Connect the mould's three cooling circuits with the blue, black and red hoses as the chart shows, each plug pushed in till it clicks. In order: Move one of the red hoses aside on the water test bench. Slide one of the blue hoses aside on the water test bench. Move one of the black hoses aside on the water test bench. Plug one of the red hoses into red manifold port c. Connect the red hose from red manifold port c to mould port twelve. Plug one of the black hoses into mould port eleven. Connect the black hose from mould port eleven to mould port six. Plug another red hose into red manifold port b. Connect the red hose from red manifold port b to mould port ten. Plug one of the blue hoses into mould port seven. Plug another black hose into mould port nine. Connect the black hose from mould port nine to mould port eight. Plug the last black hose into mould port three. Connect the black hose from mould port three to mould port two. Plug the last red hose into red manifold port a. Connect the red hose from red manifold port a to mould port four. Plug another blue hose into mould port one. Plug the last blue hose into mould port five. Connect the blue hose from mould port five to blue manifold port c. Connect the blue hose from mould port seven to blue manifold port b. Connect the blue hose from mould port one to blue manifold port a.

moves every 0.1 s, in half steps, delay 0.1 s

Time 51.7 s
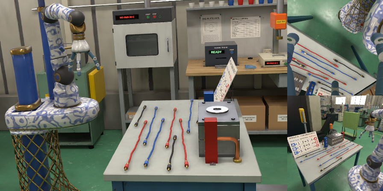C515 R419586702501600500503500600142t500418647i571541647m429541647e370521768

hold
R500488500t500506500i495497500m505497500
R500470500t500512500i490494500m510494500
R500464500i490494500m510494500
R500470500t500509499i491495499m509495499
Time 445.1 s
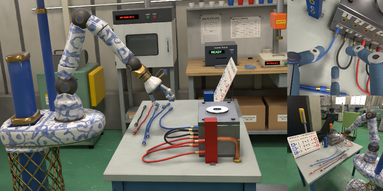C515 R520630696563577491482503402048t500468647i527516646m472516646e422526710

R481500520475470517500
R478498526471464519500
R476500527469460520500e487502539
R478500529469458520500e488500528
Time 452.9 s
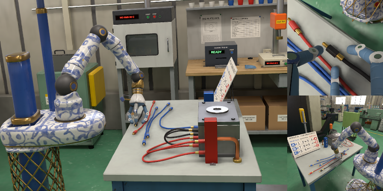C515 R479669741494589456512545589050t500467647i530516647m472516647e435548753

R497502494521502497500t500501500i499500500m500501500
R496498493528500496500
R496496493528500496500t500497501
R497496494524500497500
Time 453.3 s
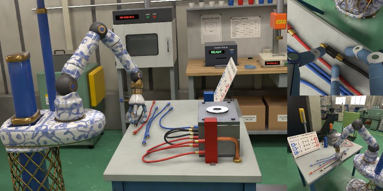C515 R478669740496596472514528595046t500469646i527515646m474515646e436542744

R497498497517500498500
R497500497510500499500
R499500499
R500498500503500500500
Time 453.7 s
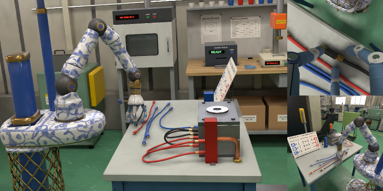C515 R478669740498598482514518597048t500468647i528516647m472516647e436539739

hold
R500500500
hold
hold
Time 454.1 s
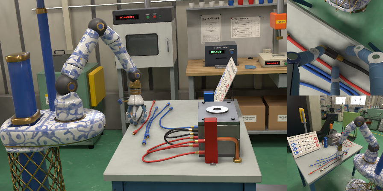C515 R478669740498599483514517598048t500468647i528516647m472516647e436539738

R500502500
R500508500
R500510500
R500508500
hold
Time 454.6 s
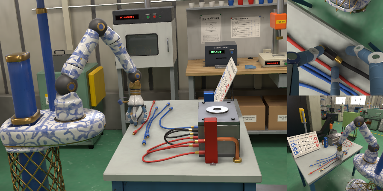C515 R478670740498599483514517598049t500467647i528516646m472516646e437540739

Rt500502500
hold
hold
Rt500503500
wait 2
Rt500503500
Rt500504500m500500501
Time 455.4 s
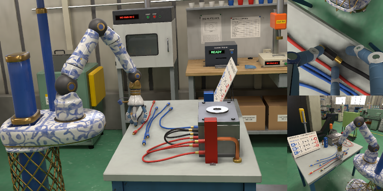C515 R478670740498598483514517597049t500467647i528516646m472516646e437540739

hold
Rt500504499
hold
hold
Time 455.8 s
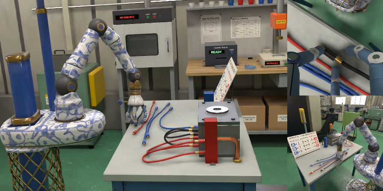C515 R478670740498599483514517598047t500469646i528516646m473516647e437540739

Rm499500500
hold
hold
Ri500501500
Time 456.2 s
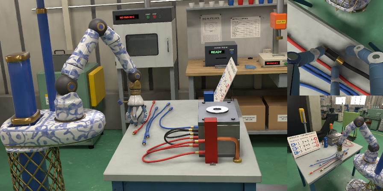C515 R478670740498599483514517598047t500469646i528516646m473516646e437540739

Rt500501500
R499506501499500501500t500500501i496498500m504498500
R499506501496500501500t500499500i491495500m509495500
R499506501494500503500i490495500m510494500
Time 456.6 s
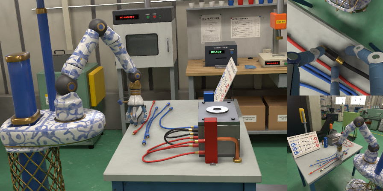C515 R478670740498598482514519597043t500468647i525514646m475514646e437540740

R499504501494500503500i490495500m510495500
R501504501494500503500i490495500m510495500
R501504501493500501500
R499504501493500501500t500505499i497498498m503499498
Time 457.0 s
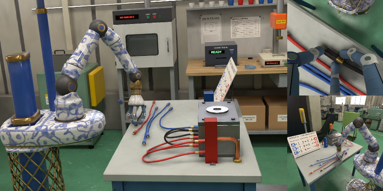C515 R478670741497597477514523596026t500468646i514508646m487507646e437542743

R500502503493500501500t500509498i495497496m505497496
Rt500511497i493496495m507496495
R500502503496498501500t500509498
R500500503491500502500
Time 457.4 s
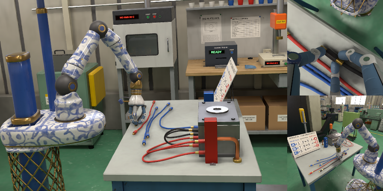C515 R478671741496596473513527595023t500471646i512508645m488507645e437543745

R500500503486500502500
R503498503480500502500
R501496504476500503500
R500496506472500504500
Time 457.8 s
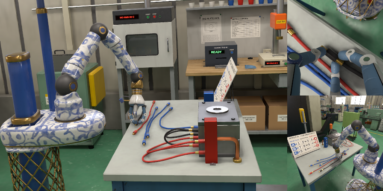C515 R478670741494591460512541591023t500471646i512508645m488508645e436547752

R501496504467500503500
R503498506464500503500
R501500507464500506500
R500502506464500506500
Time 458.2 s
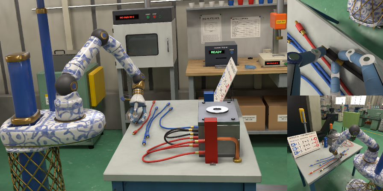C515 R478669742490578438511563577017t500476645i512506644m488505644e436557763

R501502504466500504500m507498497
R500502506466500504500i493498497m507499497
R501500504466498504500
R501500504469498504500i494498497m506499497
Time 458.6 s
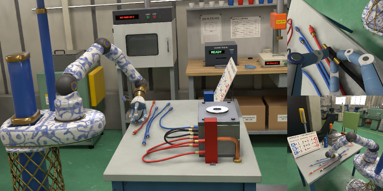C515 R478669743488559420508580559015t500478644i512505644m489505644e436570771

R501498504472500504500
R500498503476500503500e496548522
R499498501483500502500
R499498501490500501500m505499498
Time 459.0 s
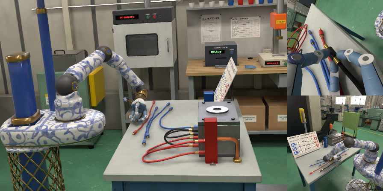C515 R478668743487544411506590544015t500478644i512505644m489504644e436580776

hold
hold
hold
hold
hold
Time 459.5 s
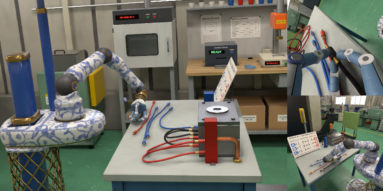C515 R478668743487543410505590542015t500478644i512505644m488504644e436581776

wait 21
R500496500t500503499i492497496m508498496
R500494500t500509496i485493491m515493491
R500492500t500512495i481491488m519491488
R500490500t500512495i479490487m521491487
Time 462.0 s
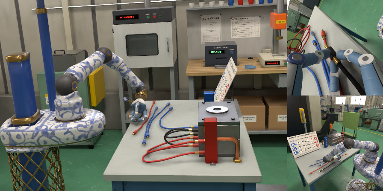C515 R478667743487543410506590542011t500482643i511503643m489503643e436581776

R499486499t500510496i479491487
R499482499
R500474500i479491486m521493487
R501468499
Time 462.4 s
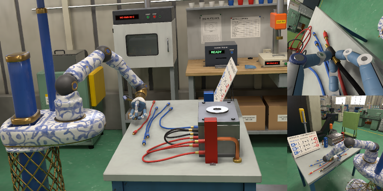C515 R478664743487543411506590542009t500484643i511503644m490502643e435577775

R502458490i478492486
R501448480m522493487
R501438466
R505428455m522493486
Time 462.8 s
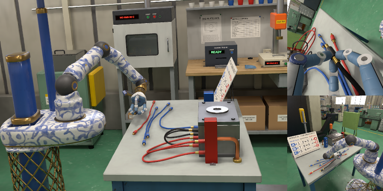C515 R478654740487543411506590543009t500484643i511503644m490502644e433568772

R508420447t500508496
R511414441
R515416437501496501500e479436459
R523420436503488500500m522494485
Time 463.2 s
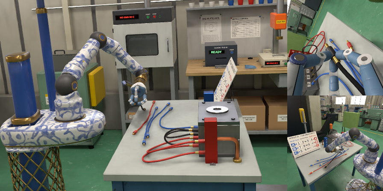C515 R480636728488543411505590543009t500484643i511503644m490502644e430553763

R528422433506480500500
R534424433508476500500i477492485m523494485
R537426431511472500500
R537432428511470500500
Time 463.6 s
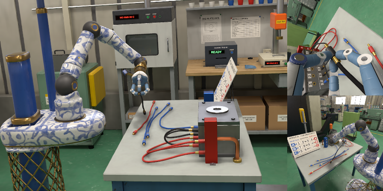C515 R488620713501549413498587549009t500484642i511504644m490503644e423538748

R539444421511470500500
R543458417513470502500
R546476411513468502500t500507497
R546488406513468502500
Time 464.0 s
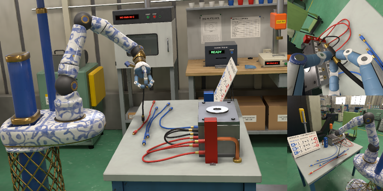C515 R497609696519557420485582555009t500485642i511504644m490503644e418528730

R541492400511470503500
R534494398511468503500
R519498396513468505500i476492484m523495485
R505498393511468506500
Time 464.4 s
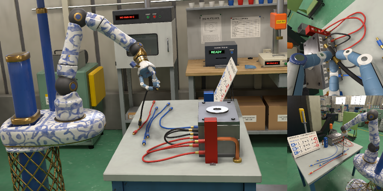C515 R506608674534565432470576557009t500484642i511504644m490503644e415524716

R496498392510468505500
R492500393510470505500
R492502399508472503500
R494502405506472503500t500506497m524494485
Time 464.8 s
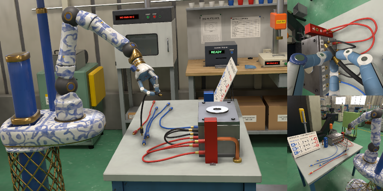C515 R505608651545571446454570554009t500485642i511504644m490503644e411522707

R498498423504478502500
R502496449503486500500i475492484
R504498466500490500500
R504500469500492500500
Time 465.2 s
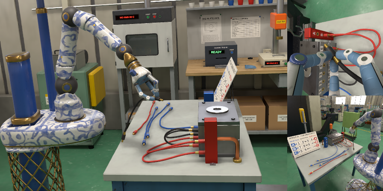C515 R505608637551573454446568549009t500485642i511504644m490503644e413523703

R504500469501492501500i475492483m524494484
R503500470501492501500t500505498
R504502472500492500500
R504504472500490500500
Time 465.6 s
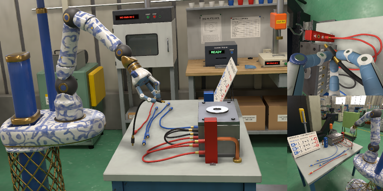C515 R506609630553573457442568545009t500485642i511504644m490503644e415523698

R507502472501490501500
R507500469501492501500
R508500473501492499500i474492482
R510500475501490499500
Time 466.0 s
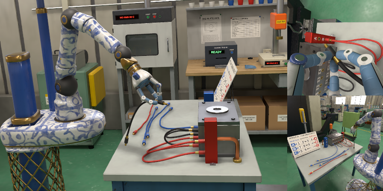C515 R507609624555574461439567542009t500485642i511504644m490503644e413525687

R508500473500490500500m525495484
R510500472500490500500t500504498
R513504482501486501500
R522508507503476503500
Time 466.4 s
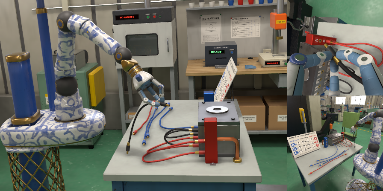C515 R510609619557574465436567537009t500485642i511504644m490503644e410528675

R530510538503470500500t500504499
R530508571500470497500e474518454
R527508595499474493500e482508481
R525510602496482487500m525494483e498492515
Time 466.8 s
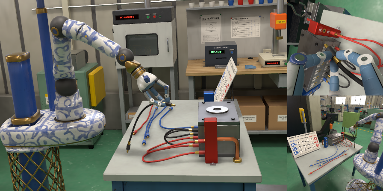C515 R516611630564574478430567523009t500485643i511504644m490503644e405531666

R526512599496486484500
R520512584498490483500
R515512570498492486500i473492481
R514510566498492486500
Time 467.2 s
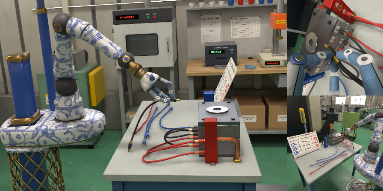C515 R521614649574565482436576515009t500485643i511504644m490503644e411526681

R517512566498492483500
R518514567497494479500t500503499i474492482
R521526562497494479500e544508530
R525558545497494479500e576524506
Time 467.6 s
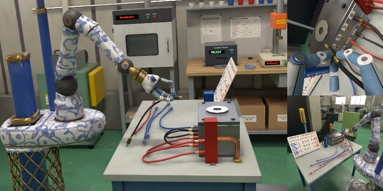C515 R525617664583554486447584510009t500484643i511504644m490503644e420526692

R526586528495494480500e608542499
R524592511495496486500i473492481e613554505
R521584502m526495483e601558513
R520572498500498497500e583554519
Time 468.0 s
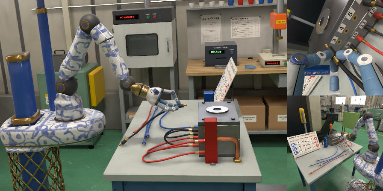C515 R530634669589543487457590506009t500484643i511504644m490503644e442536693

R520558498i474493482e567548523
R520540498m525495483e550538525
R517524498e533526521
R510512499
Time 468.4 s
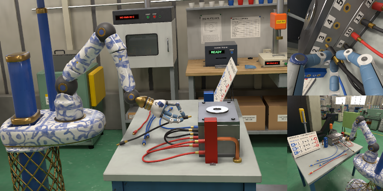C515 R535645669590542489458591506009t500484643i511504644m490503644e454545697

Rt500503499
hold
hold
hold
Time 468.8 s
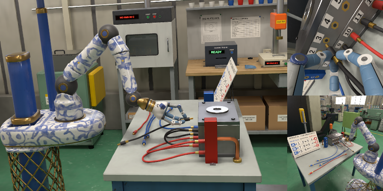C515 R536646668590542488458591506009t500484643i511504644m490503644e454545698

R503498500500500503500
R507496499501502507500e495494513
R510496499502502511500t500502499m525496484
R513496499501500513500e492492515
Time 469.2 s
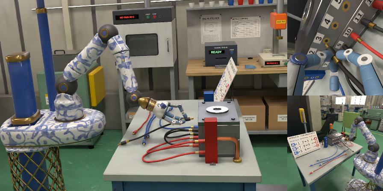C515 R537646668588545488455589506009t500484643i511504644m490503644e453544699

R513496499501500513500e494494517
R513496499501502513500e494494514
R509496498502502511500e495494510
R506496497501500507500e498498507
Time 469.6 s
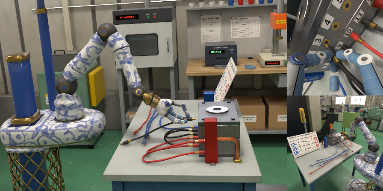C515 R540645668584554488447584508009t500484643i511504644m490503644e452543702

R507498499
R510500499500500503500
R513500499
R511500498
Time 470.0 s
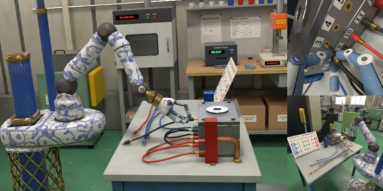C515 R541645668582556488445583508009t500484643i511504644m490503644e453543702

R510500499
R513498499
Ri474493482
R511498498
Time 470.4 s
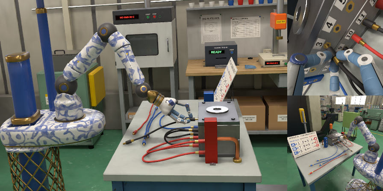C515 R542645668582557488444582508009t500485643i511505644m490505644e453544702

Rt501500500
hold
hold
R503500500
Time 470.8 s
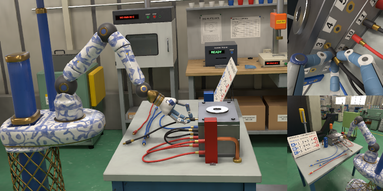C515 R542645668582557488444582508009t500485642i511506644m490505644e453544702

R494500500
R494504500
R496506501i473492481m527494482
R501504501
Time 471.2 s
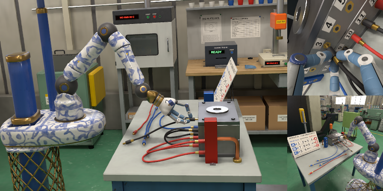C515 R542646668582556488444583508009t500484643i511505644m490504644e453544703

R507500499i473493482m526495483
R510500499t500501500m525495484
R510500499
R510498499
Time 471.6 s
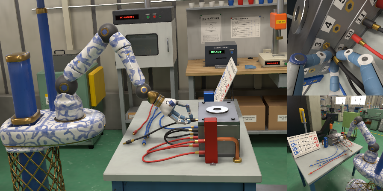C515 R543646668582556488444583508009t500484643i511505644m490504644e454544702

R510498499
hold
Rt500500501
hold
